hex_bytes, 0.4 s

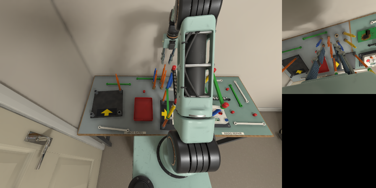R 180 554 633, 0 100 0, 100 0 -1, 38. Base. Head 0 57. Camera 809, 0 84 54, 100 0 0

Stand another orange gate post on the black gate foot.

8167F0A22800800800BA2800800800800800
